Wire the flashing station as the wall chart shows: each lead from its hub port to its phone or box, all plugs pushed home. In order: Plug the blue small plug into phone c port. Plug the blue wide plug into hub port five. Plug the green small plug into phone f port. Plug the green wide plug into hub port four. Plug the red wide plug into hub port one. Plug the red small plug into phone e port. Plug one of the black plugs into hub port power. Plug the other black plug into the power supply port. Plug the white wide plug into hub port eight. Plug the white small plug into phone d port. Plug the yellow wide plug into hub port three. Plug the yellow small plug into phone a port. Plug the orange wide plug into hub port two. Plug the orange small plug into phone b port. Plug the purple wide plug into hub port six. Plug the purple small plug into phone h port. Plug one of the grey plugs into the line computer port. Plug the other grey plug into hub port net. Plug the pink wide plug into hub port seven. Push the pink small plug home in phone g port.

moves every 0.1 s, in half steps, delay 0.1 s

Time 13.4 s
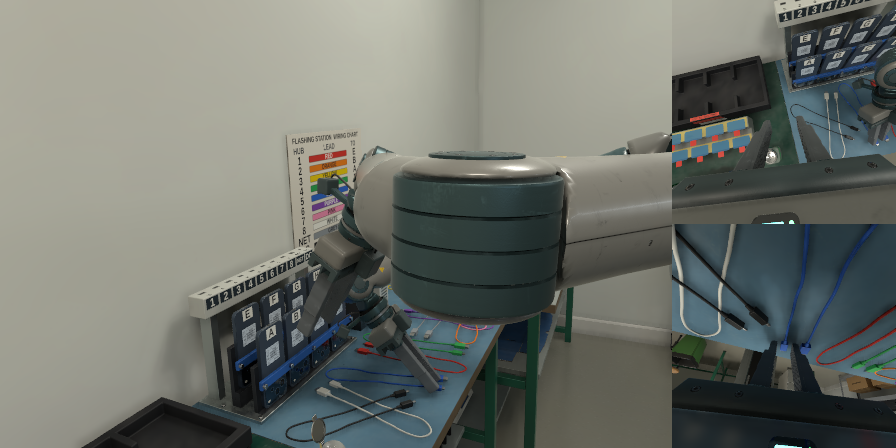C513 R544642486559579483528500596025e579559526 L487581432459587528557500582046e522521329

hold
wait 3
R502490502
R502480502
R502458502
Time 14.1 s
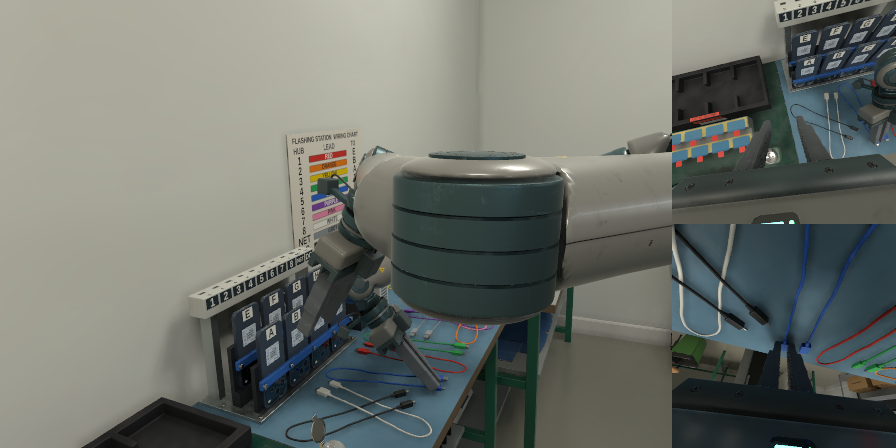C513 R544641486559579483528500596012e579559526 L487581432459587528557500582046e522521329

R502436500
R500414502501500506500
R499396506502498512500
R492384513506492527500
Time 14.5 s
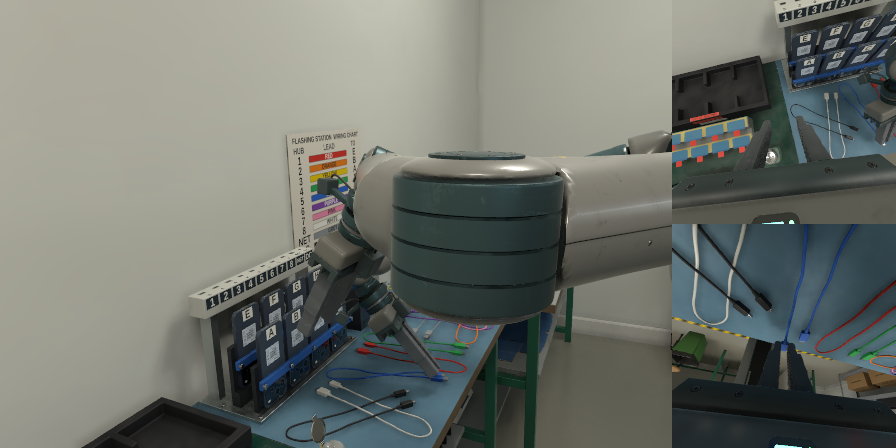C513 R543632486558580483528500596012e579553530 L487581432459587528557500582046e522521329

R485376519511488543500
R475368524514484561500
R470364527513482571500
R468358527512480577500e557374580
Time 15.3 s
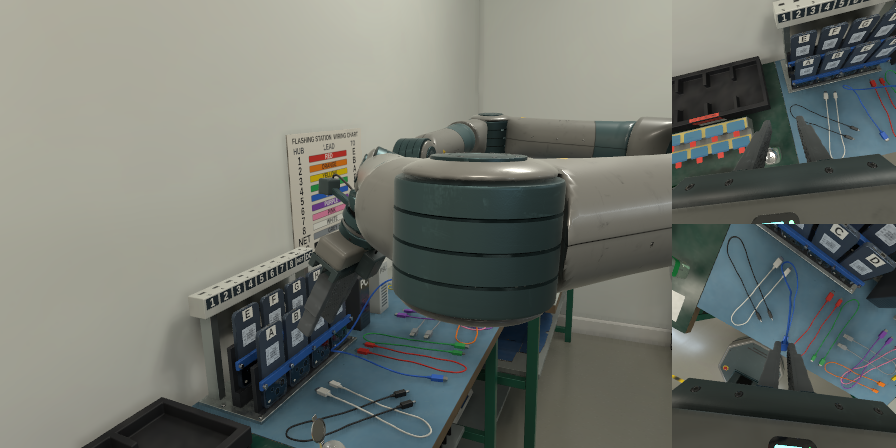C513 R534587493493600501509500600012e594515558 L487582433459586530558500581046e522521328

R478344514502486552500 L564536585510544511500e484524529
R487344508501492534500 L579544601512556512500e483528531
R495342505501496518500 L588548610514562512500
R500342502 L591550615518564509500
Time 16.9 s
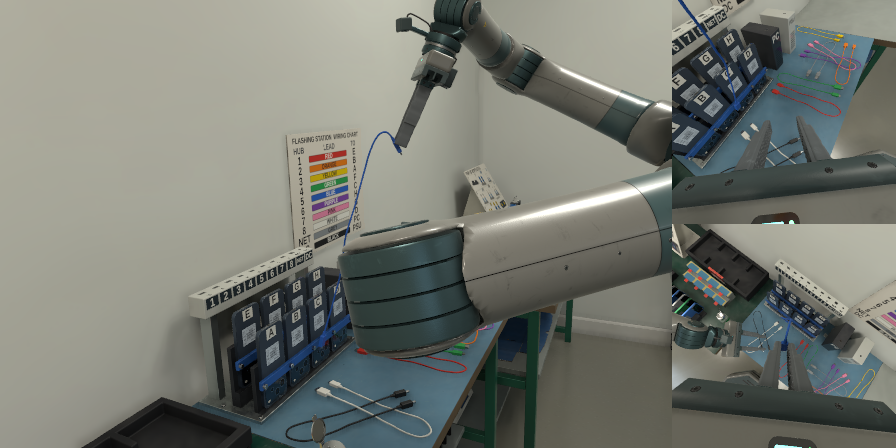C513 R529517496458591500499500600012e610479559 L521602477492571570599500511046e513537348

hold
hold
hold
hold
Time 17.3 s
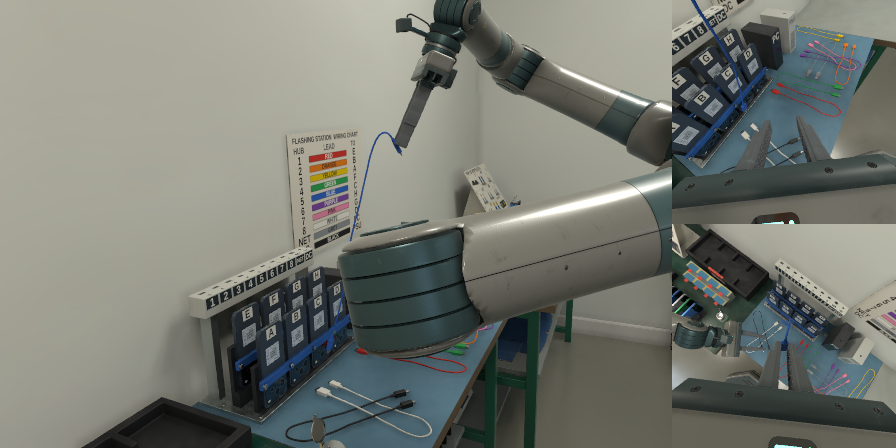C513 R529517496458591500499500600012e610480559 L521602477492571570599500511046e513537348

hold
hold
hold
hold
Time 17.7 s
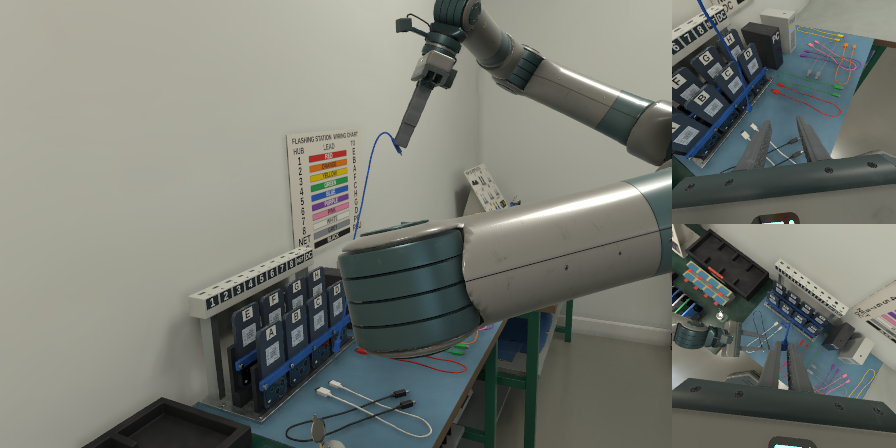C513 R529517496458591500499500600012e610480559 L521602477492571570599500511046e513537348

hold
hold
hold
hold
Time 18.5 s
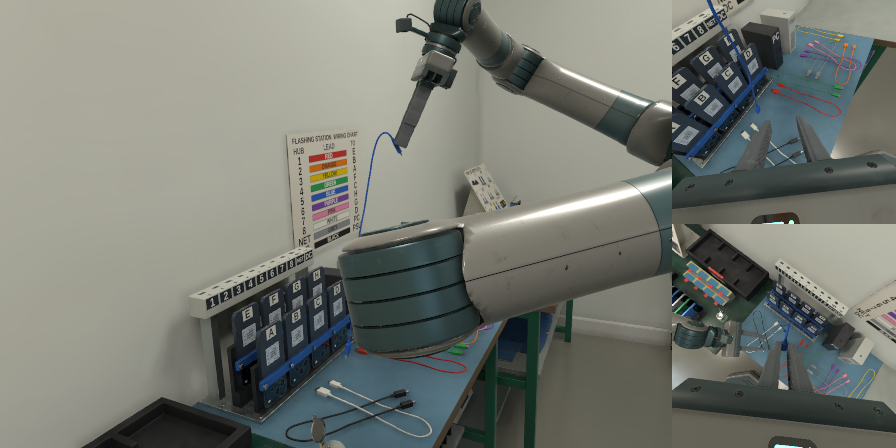C513 R529517496458591500499500600012e610480559 L521602477492571570599500512046e513537348

hold
hold
hold
hold
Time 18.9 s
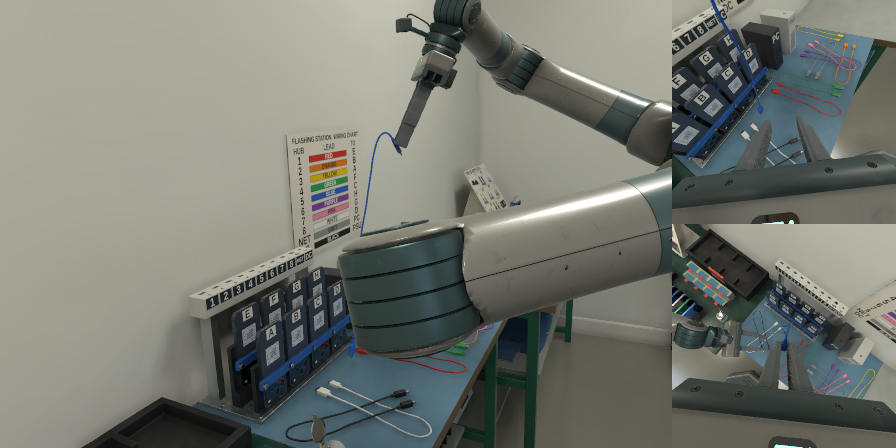C513 R529517496458591500499500600012e610480559 L521602477492571570599500512046e513537348

hold
hold
hold
hold
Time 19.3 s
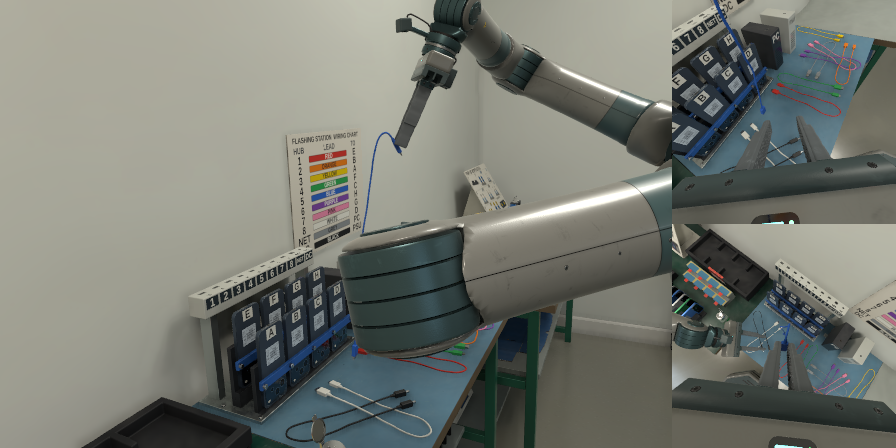C513 R529517496458591500499500600012e610480559 L521602477492571570599500511046e513537348

hold
hold
hold
hold
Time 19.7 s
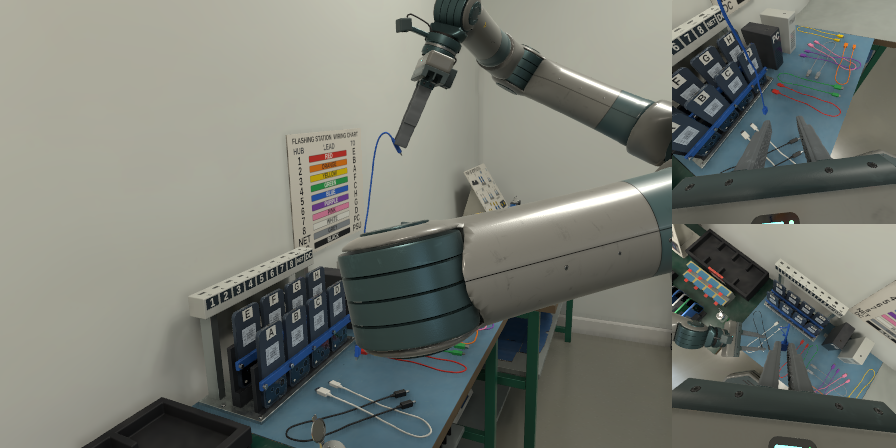C513 R529517496458591500499500600012e610480559 L521602477492571570599500511046e513537348

hold
hold
hold
hold
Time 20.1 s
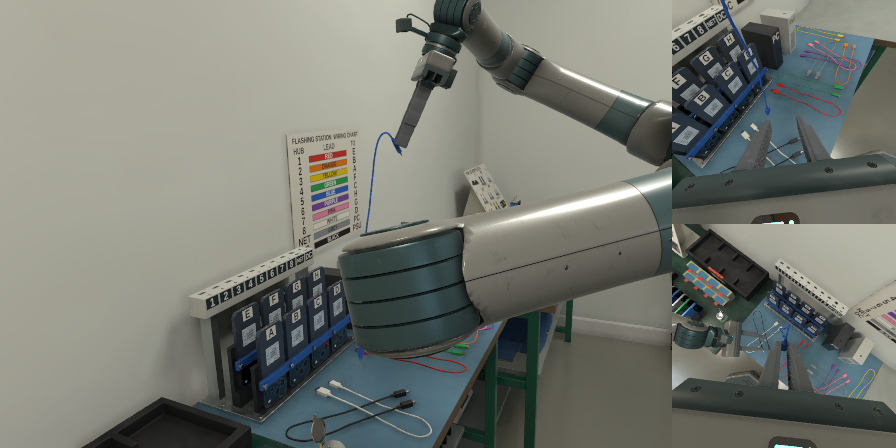C513 R529517496458591500499500600012e610480559 L521602477492571570599500511046e513537348

hold
hold
hold
hold
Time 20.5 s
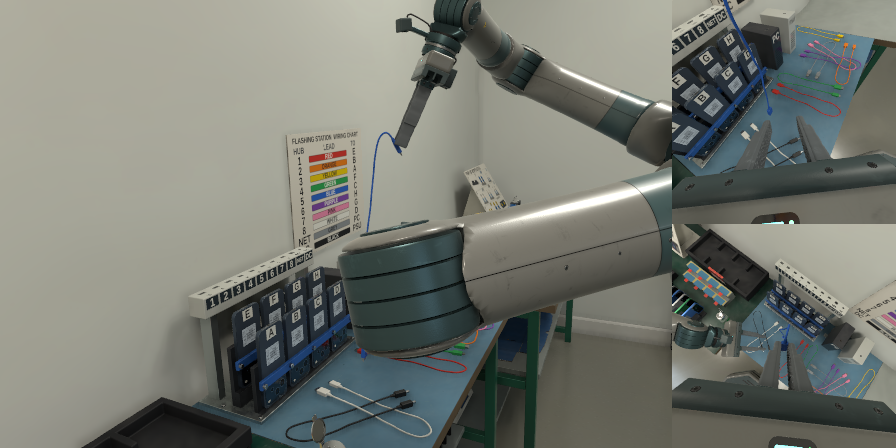C513 R529517496458591500499500600012e610480559 L521602477492571570599500511046e513537348

hold
hold
hold
hold
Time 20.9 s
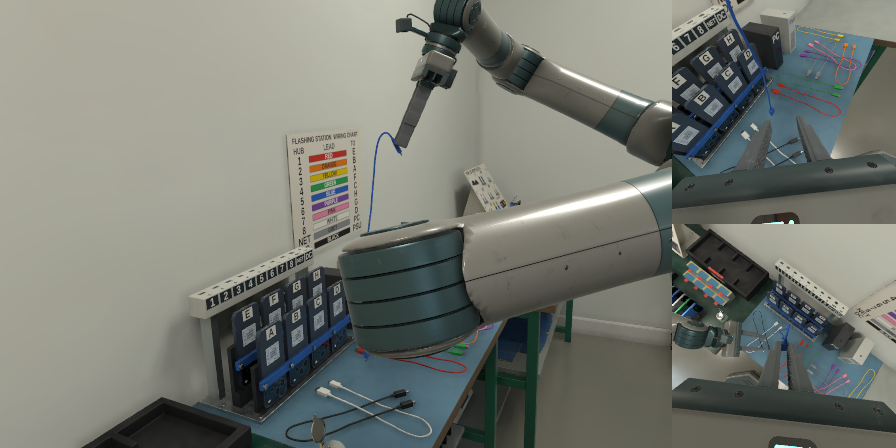C513 R529517496458591500499500600012e610480559 L521602477492571570599500512046e513537348

hold
hold
hold
hold
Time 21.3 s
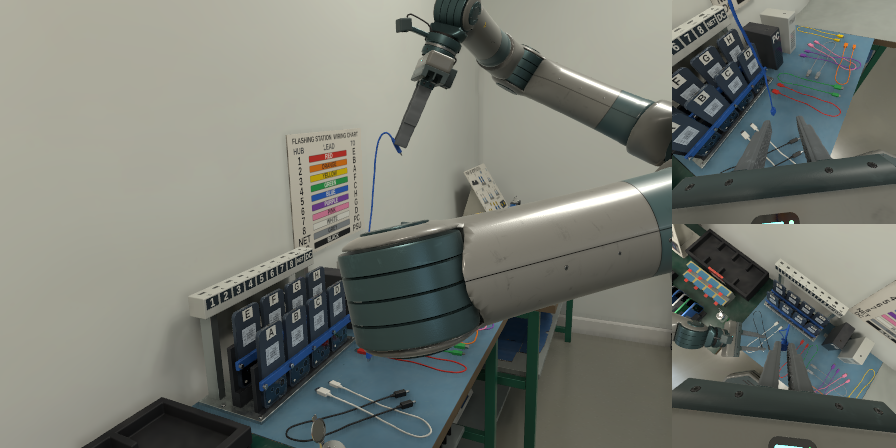C513 R529517496458591500499500600012e610480559 L521602477492571570599500511046e513537348

hold
hold
hold
hold
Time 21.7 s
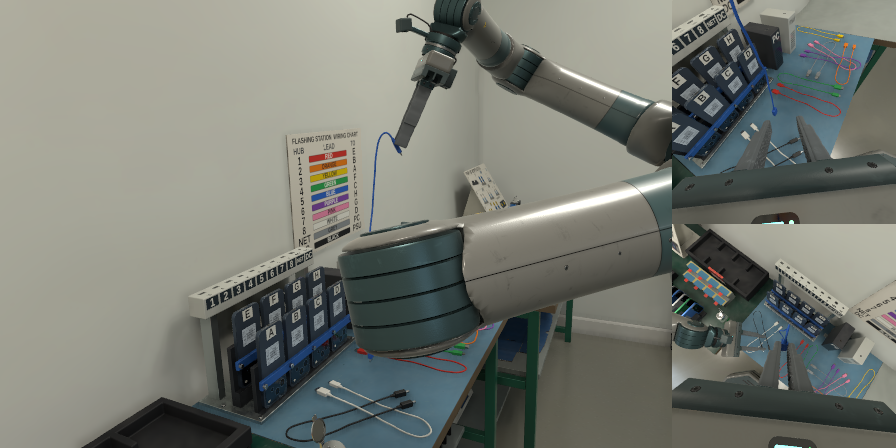C513 R529517496458591500499500600012e610480559 L521602477492571570599500511046e513537348

hold
hold
hold
hold
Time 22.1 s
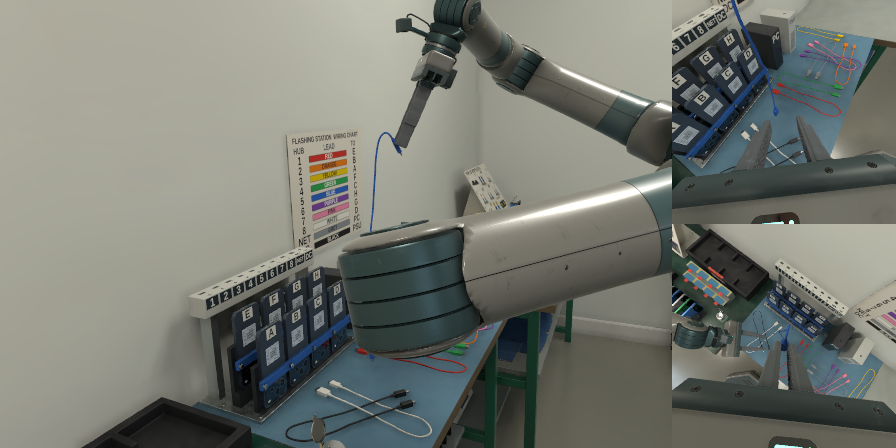C513 R529517496458591500499500600012e610480559 L521602477492571570599500511046e513537348

hold
hold
hold
hold
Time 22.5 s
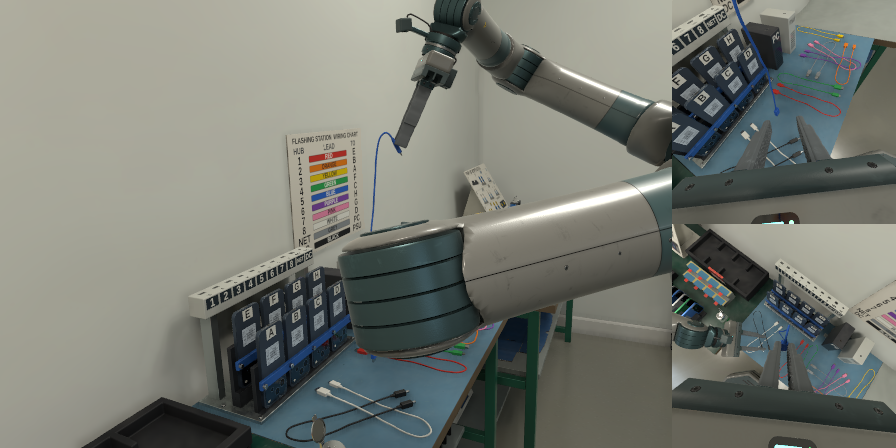C513 R529517496458591500499500600012e610480559 L521602477492571570599500512046e513537348

hold
hold
hold
hold
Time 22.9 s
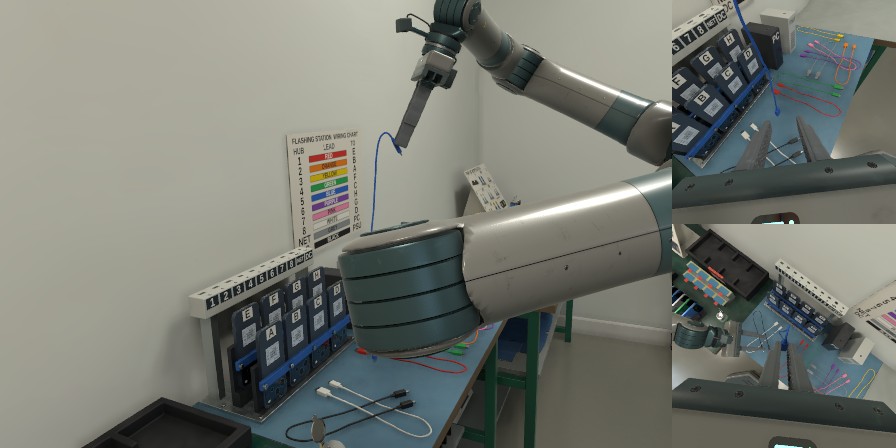C513 R529517496458591500499500600012e610480559 L521602477492571570599500511046e513537348

hold
hold
hold
hold
hold
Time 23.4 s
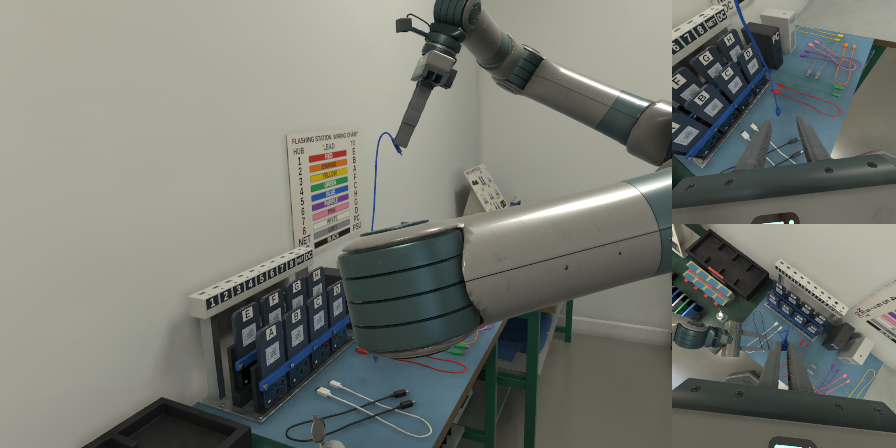C513 R529517496458591500499500600012e610480559 L521602477492571570599500511046e513537348

L505504507500492500500
L510514515498482500500
R504500501 L516532528494464499500
L518544540490448498500
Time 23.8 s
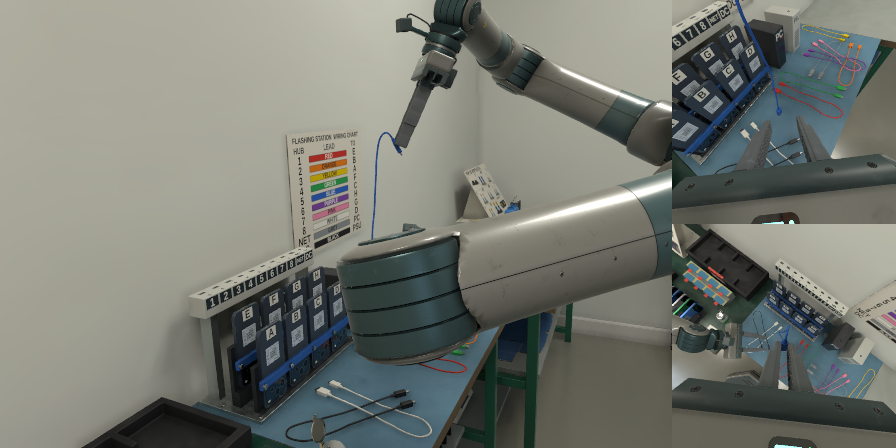C513 R529517496458591500499500600012e610480559 L522603479488571569598500518046e513539349

L518554548489432496500
L514558552489424496500
L508560549489422496500
L501560546489422494500
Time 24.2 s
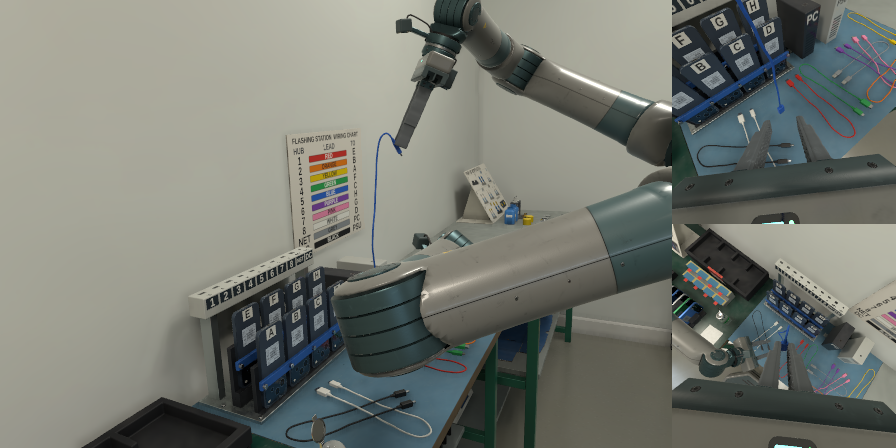C513 R529518496458591500499500600012e610480559 L524615488463577552581499559046e512557377

L492558542491426493500
L485554537493434495500
R502498498 L476544530493452497500
L471532525496468499500
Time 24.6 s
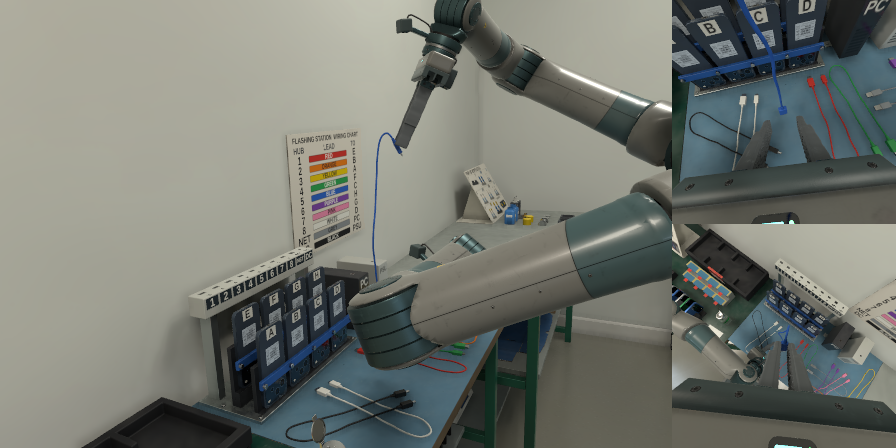C513 R529518496458591500499500600012e610480559 L522624494450581532554500584046e515565395

L465520522
L466514517500494502500
L472508515
L481504509500500502500
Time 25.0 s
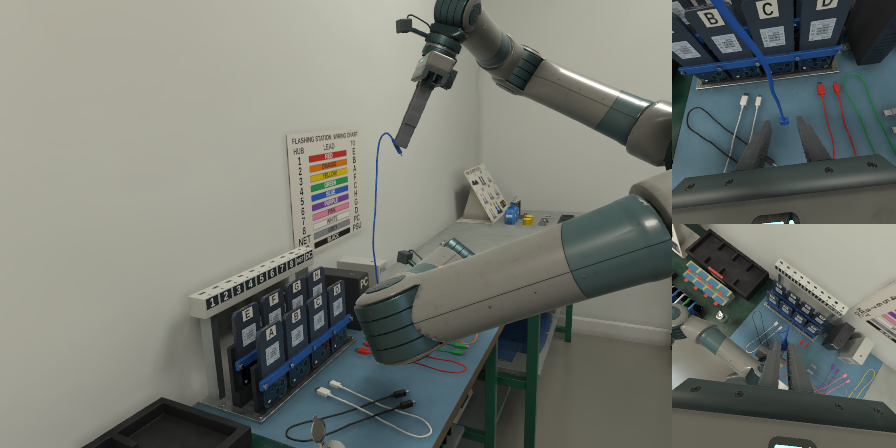C513 R529518496458591500499500600012e610480559 L516628498448581526545501589046e518568403

L491500505
hold
L500498500
hold
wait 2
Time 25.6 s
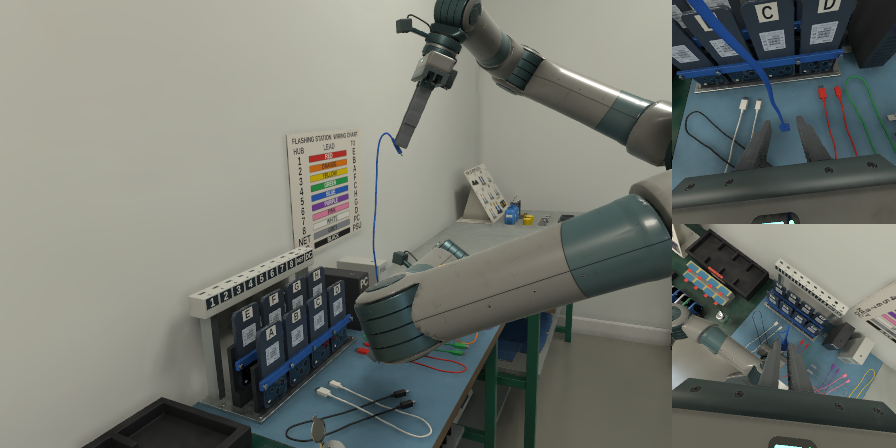C513 R529518496458591500499500600012e610480559 L514628499447581526545501589046e518567403

hold
L501498496
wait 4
L506500499
L512500498500502502460
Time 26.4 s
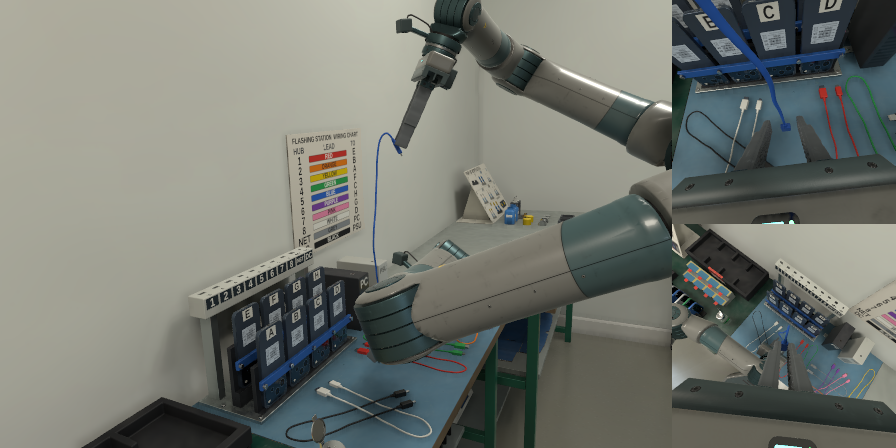C513 R529518496458591500499500600012e610480559 L514628499447581526545501589046e518567403

L512500498500502502460
L508500499500502500463
hold
hold
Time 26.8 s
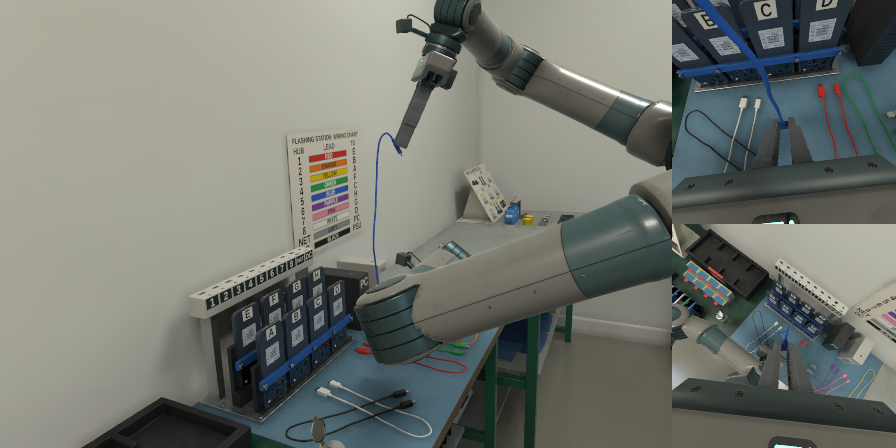C513 R529518496458591500499500600012e610480559 L516629499447581526546501589016e518568403

L502498498
hold
hold
R488496516 L497488492
R470492539 L494476485502500500500
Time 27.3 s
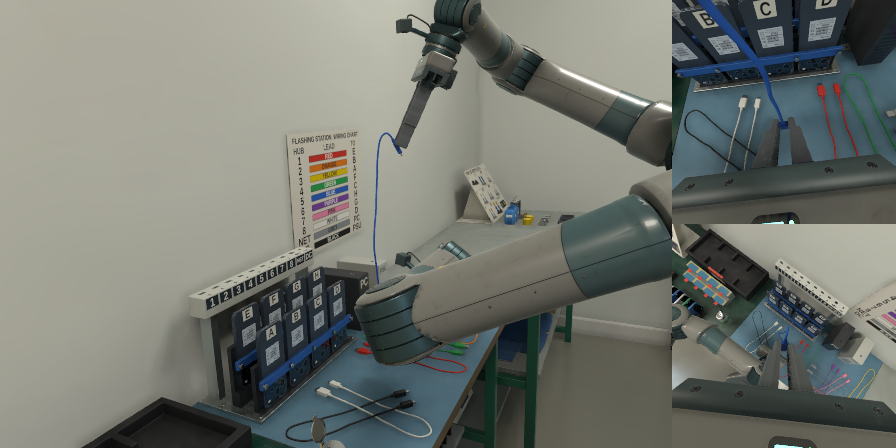C513 R529518497458591500499500600012e610480559 L516628498447581526546501589016e518568403

R447490577500502500500 L484454472
R434488608500506502500 L475434459502500500500
R447492628501514506500 L466410449502500500500
R472498634501522508500 L460394441
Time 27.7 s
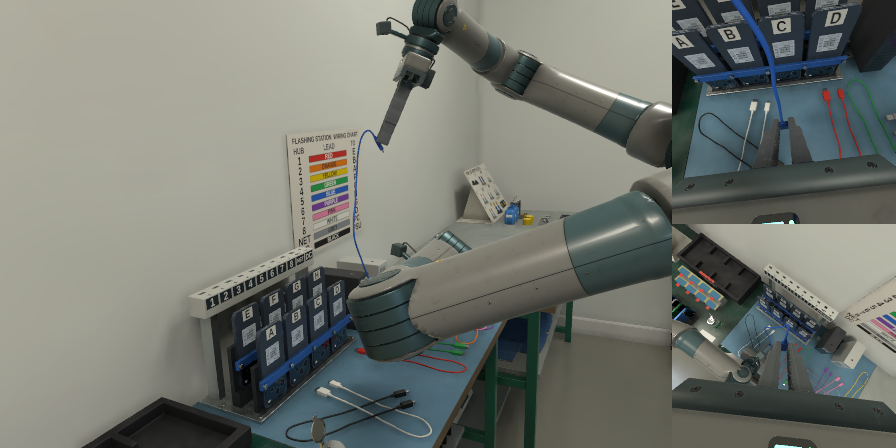C513 R520516510458591500501500600012e610482560 L512620493447581527546500589016e515564398

R507504633502532510500e552516549 L456380438
R532510629502538512500e565514555 L452372437500502500500
R545524622504538512500e571520556 L450372441
R546538614504534512500 L450374449500504500500
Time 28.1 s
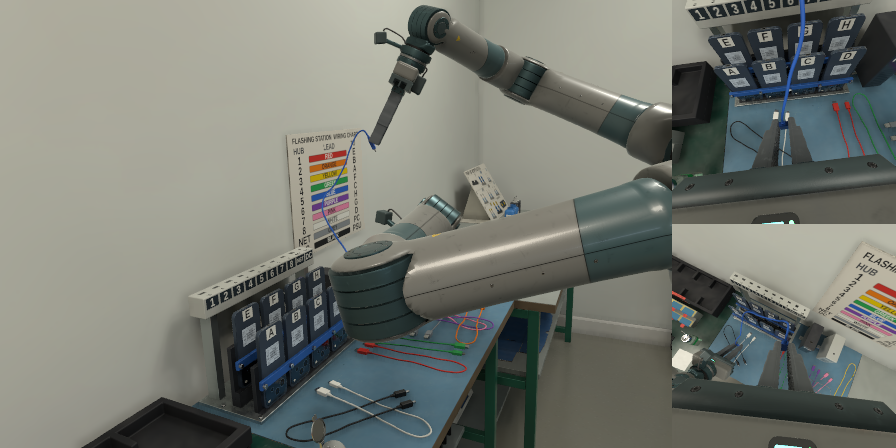C513 R520518533453588509520500598012e618486568 L504600483448580528547499588016e510551386

R543564607504528510500 L450378467498506500500
R538584599504522510500 L451382483498508500500
R535604594504516510500 L453384497500510500500
R532610588506512511500 L452388505500512500500
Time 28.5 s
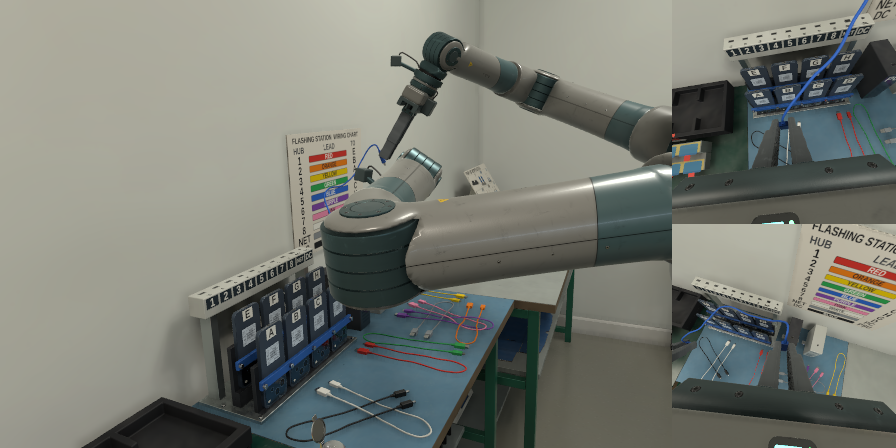C513 R528532554450584520537500593012e634496581 L494577477449581530551500586016e508534375

R523602579505508509500 L445398521
R509586571504504510500 L437416536500506500500
R491560562503498508500 L422442561500502498500
R476540554503494508500 L412462583499498496500
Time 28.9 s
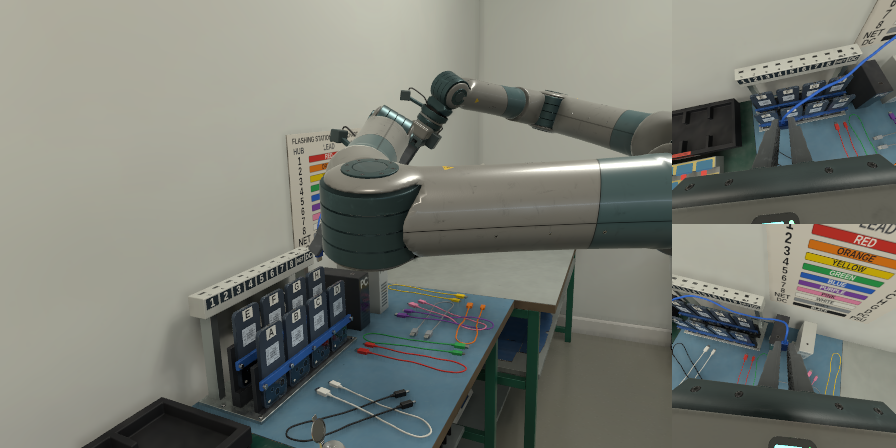C513 R530547566446581523540500592012e641505586 L485563482451581532555500584016e508527376

R463524546503492508500 L402476598497494496500
R458514543503490508500e494514501 L401482605498492498500
R458512539503490506500e486514498 L401486605498492498500
R461510536503490506500e486516498 L406490598500492498500
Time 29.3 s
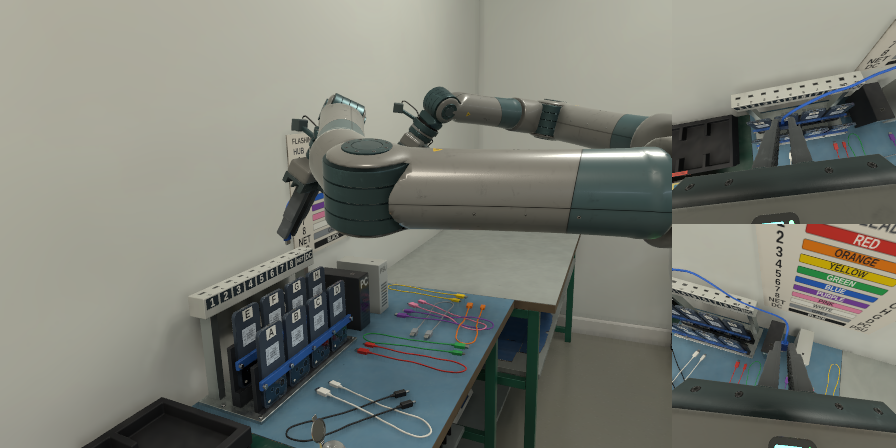C513 R522552576442579521534500594012e642511587 L466558501454584528552500585016e509521399

R466512530503492506500e486520498 L418504584500494500500
R473514522501494506500 L430520568500494502500
R484520513 L449540547
R493524505500498502500 L464558528500498502500
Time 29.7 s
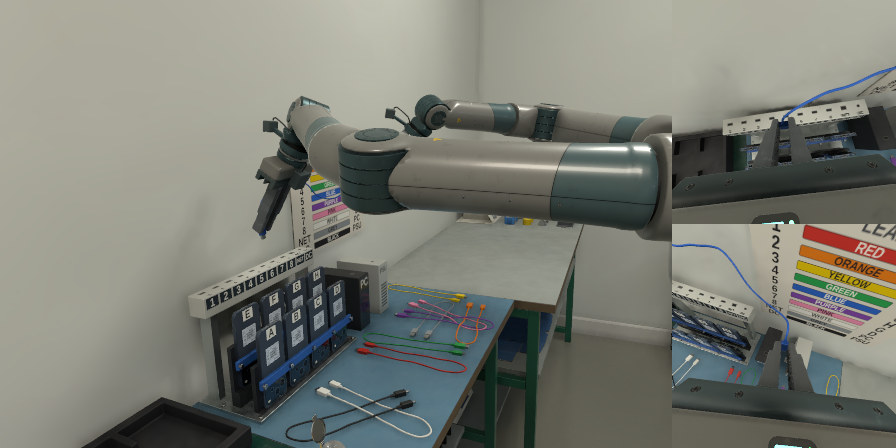C513 R517555581439577519530500595012e641513587 L454560513454585526549499587016e513520415

R498524498 L476568514
R499524496 L483570507
R501520496 L488556504
R502514498 L494540501
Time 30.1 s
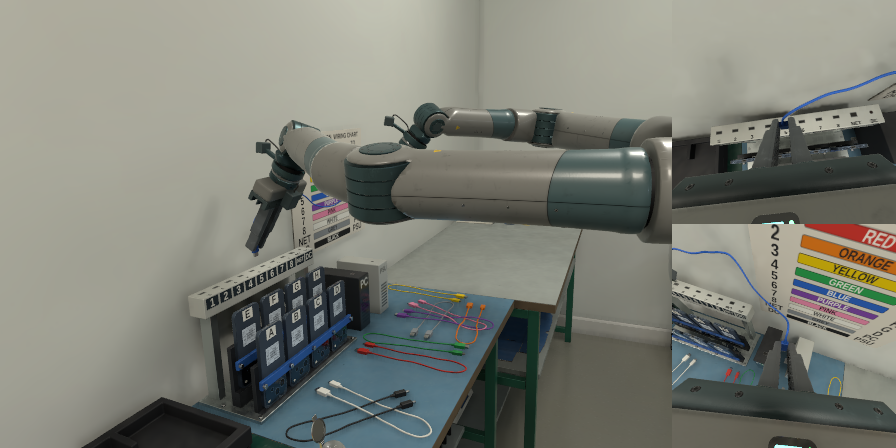C513 R517560581439577519530500595012e641516588 L449573517454585526549500587016e515526421

R502506498 L498520500
hold
hold
hold
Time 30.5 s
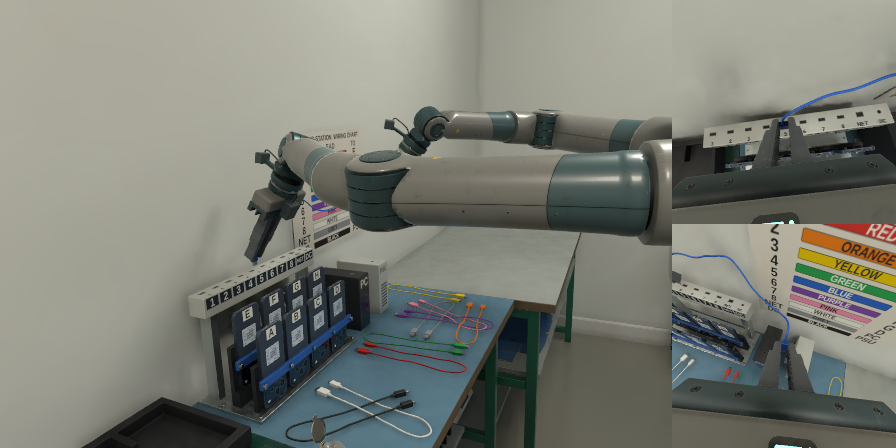C513 R517561581439577519530500595012e641517588 L448576517453585526549500587016e516528422

hold
hold
R499496494 L501498496
R499496492
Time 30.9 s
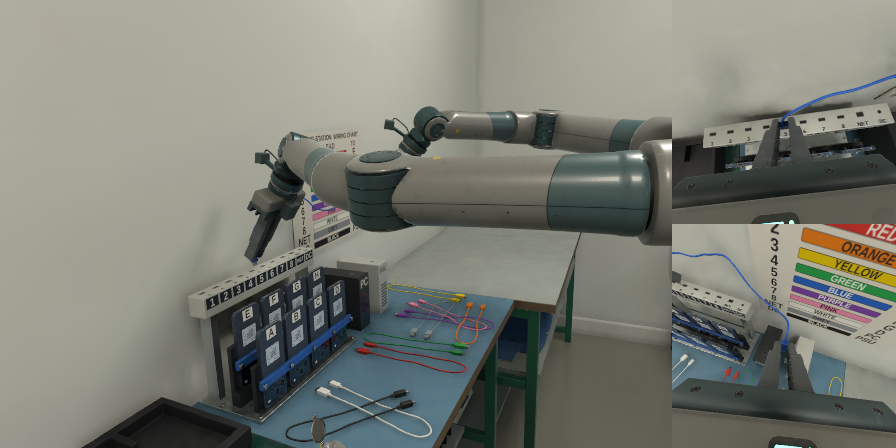C513 R517561581439577519530500595012e641517588 L448576517454585526549500587016e516528422

hold
hold
hold
hold
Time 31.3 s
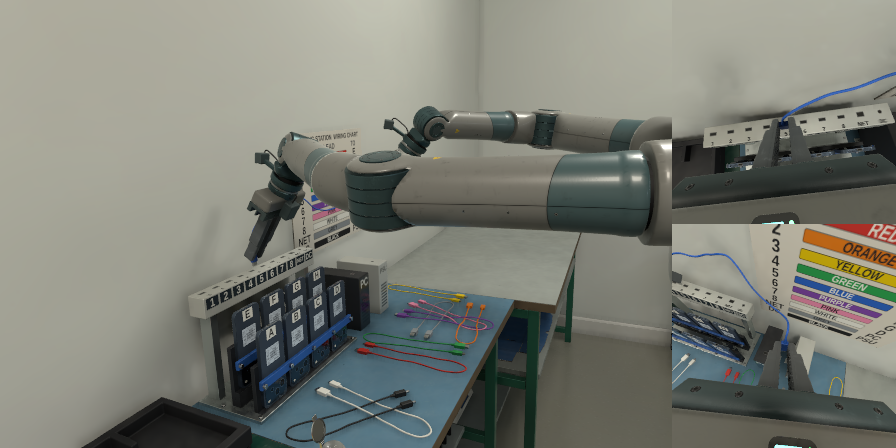C513 R516561581439577519530500595012e641517588 L448576517454585526549500587016e516528422

hold
L498506498
L494512501498500498500
L492518503
L491516505500500500500
L490512502
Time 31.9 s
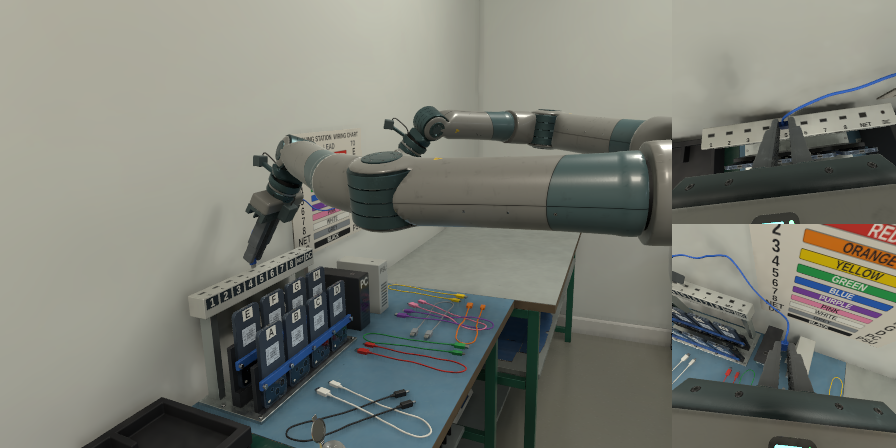C513 R516561581439577519530500595012e641517588 L447578518454585526549500587016e517528424

L492508501
L496506499
L494508501
L494512501
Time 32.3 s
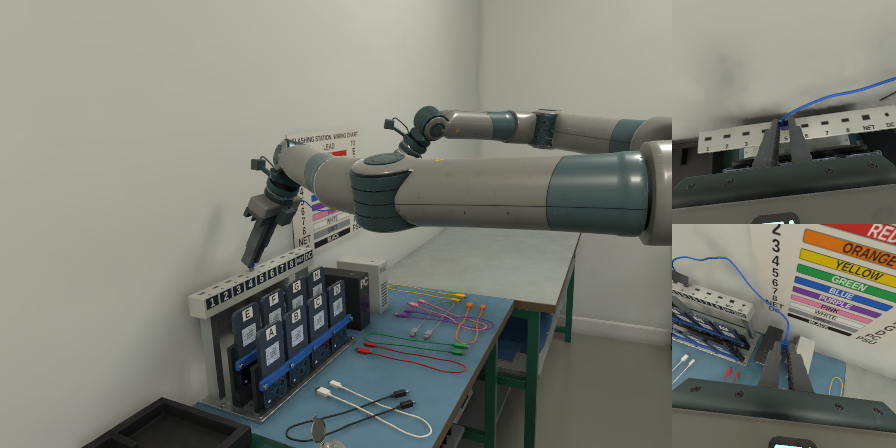C513 R517560580439577519530500595012e641516588 L446579518454585526549500587016e517529426

L494514499
L496518499
L496522499503500504500
L498526498503500506500
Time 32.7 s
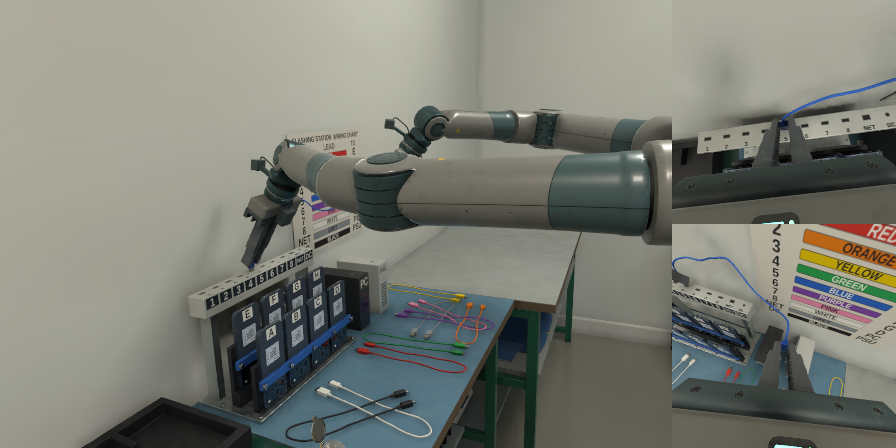C513 R517560580438577519530500595012e640517588 L446580518454585526549500587016e518529427

L498530498505500507500
L498534498505500505500
L500534498503500504500
hold
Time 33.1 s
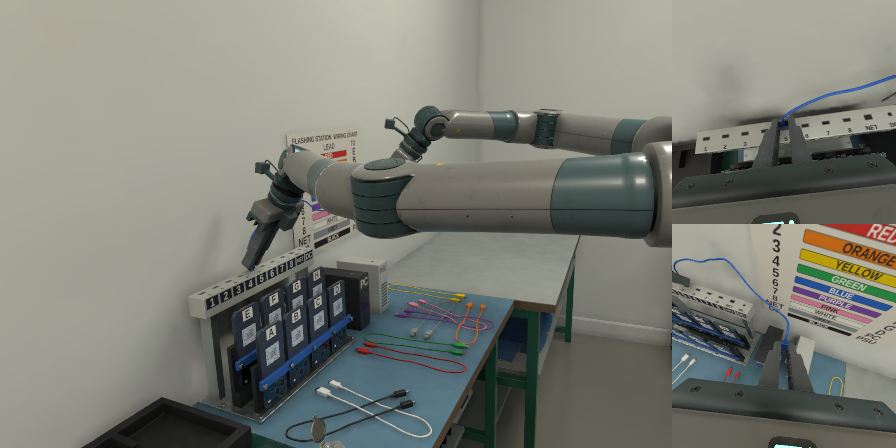C513 R517560580438577519530500595012e640517588 L446581518450582528549500587016e516531423

hold
hold
hold
hold
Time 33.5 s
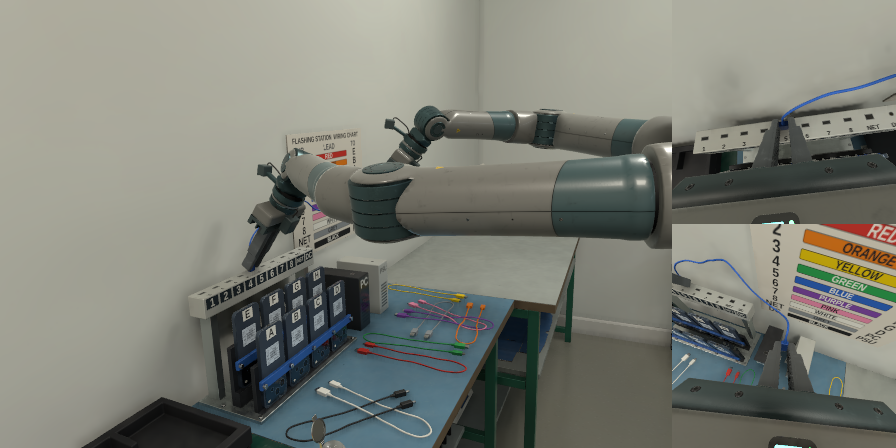C513 R517560580438577519530500595012e640517588 L446581518449581529549500587016e516532422

L501516496
L503508495
L503502495
L503498495
L503496495
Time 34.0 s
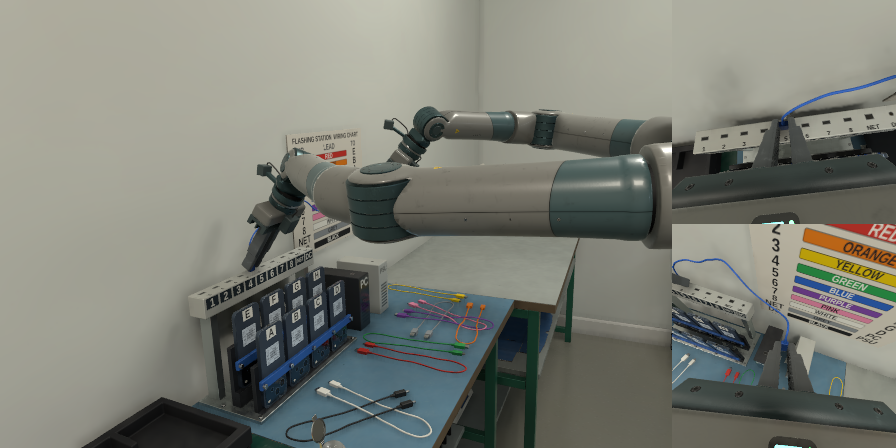C513 R516561581439577519530500595012e640517588 L446581518449581528549500587016e515532421

L503494495
hold
hold
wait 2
L503496495500500500511
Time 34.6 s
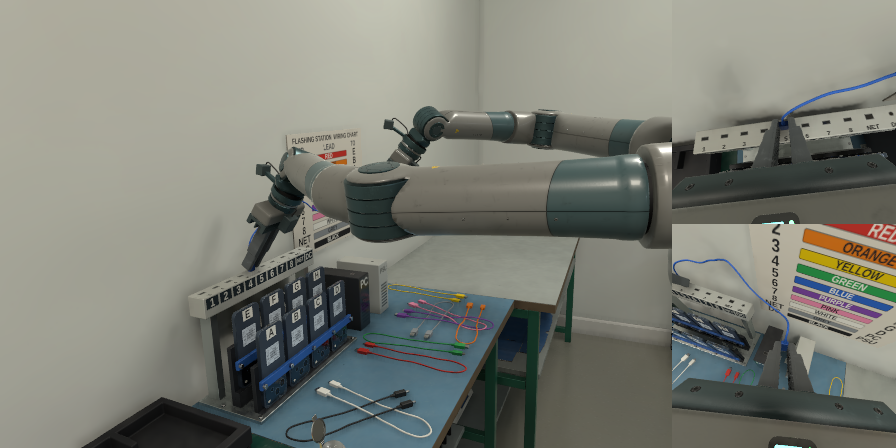C513 R516561581439577519530500595012e641517588 L446581518450582528549500587016e515531421

hold
hold
L503496495
L507490495
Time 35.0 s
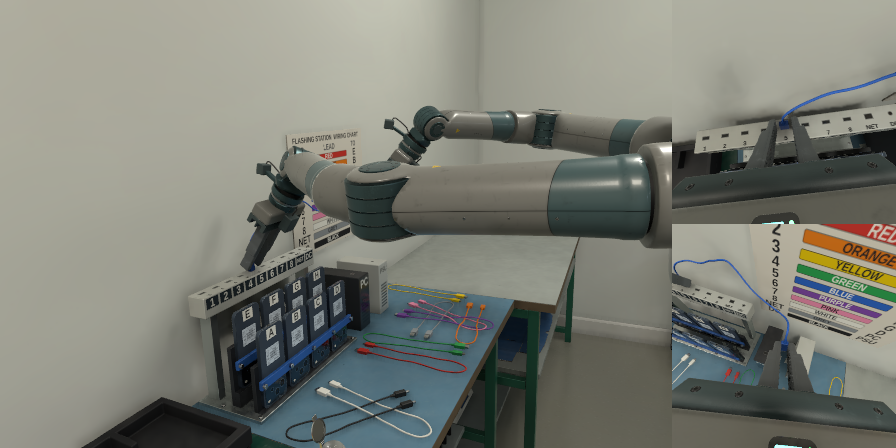C513 R516560581439577519530500595012e641516588 L446581518450582528549500587027e515531421

L515472490e499498492
L522454484
R501498492 L527434480
R498498484502502502500 L531422477
